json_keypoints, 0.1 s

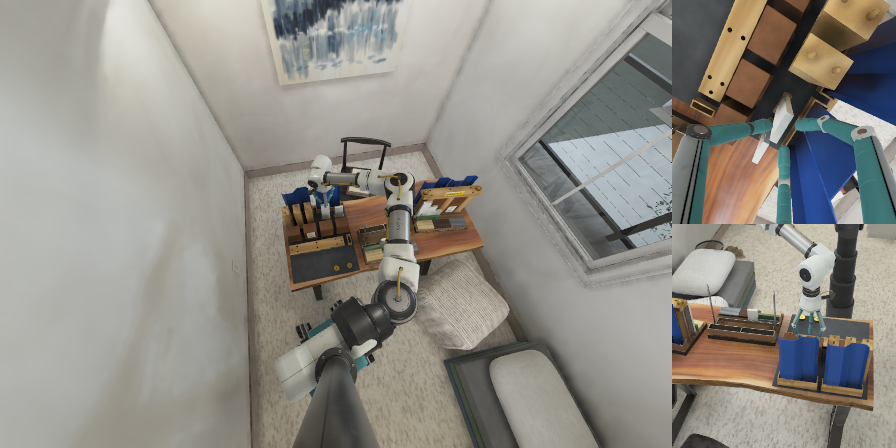R 634 -317 967, 0 0 -100, 95 -32 0, 33, tips 0 -23 199, 20 12 199, -20 12 199. Base. Camera 32 -41 2014, 39 -22 -89, -50 -86 0
{"arm": {"points": [633.7, -316.5, 1087.0, 608.4, -308.0, 967.0, 658.9, -325.1, 967.0], "thumb": [0.0, -22.9, 199.1], "index": [19.7, 11.6, 199.1], "middle": [-20.1, 11.8, 199.2]}, "base": [0.0, 0.0, 0.000]}

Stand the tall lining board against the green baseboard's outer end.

{"arm": {"points": [634.8, -317.6, 1072.5, 610.8, -309.6, 952.5, 658.9, -325.8, 952.6], "thumb": [0.0, -20.9, 199.1], "index": [19.0, 11.2, 199.1], "middle": [-18.1, 10.8, 199.2]}, "base": [0.0, 0.2, 0.000]}
